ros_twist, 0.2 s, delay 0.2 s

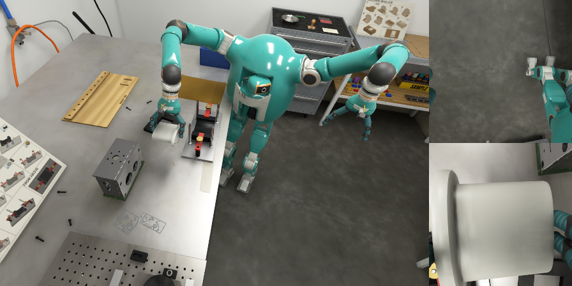R 625 -192 1086, 27 3 -96, 21 -98 3, 97, tips 0 -59 146, 12 55 147, -12 54 147. L 350 433 1195, 1 1 -100, 0 -100 -1, 126, tips 0 75 145, 12 -74 147, -12 -74 147. Base. Camera 1173 245 1804, -61 -25 -75, -46 89 8

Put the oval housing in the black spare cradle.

right_twist: {linear: {x: 0.000, y: 0.000, z: 0.000}, angular: {x: 0.00, y: 0.00, z: 0.00}}
right_gripper: {position: 0.082}
right_thumb: {thumb_x: 0.000, thumb_y: 0.000, thumb_z: 0.000}
right_index: {index_x: 0.000, index_y: 0.000, index_z: 0.000}
right_middle: {middle_x: 0.000, middle_y: 0.000, middle_z: 0.000}
left_twist: {linear: {x: 0.000, y: 0.000, z: 0.000}, angular: {x: 0.00, y: 0.00, z: 0.00}}
left_gripper: {position: 0.126}
left_thumb: {thumb_x: 0.000, thumb_y: 0.000, thumb_z: 0.000}
left_index: {index_x: 0.000, index_y: 0.000, index_z: 0.000}
left_middle: {middle_x: 0.000, middle_y: 0.000, middle_z: 0.000}
cmd_vel: {linear: {x: -0.013, y: 0.000}, angular: {z: -0.03}}
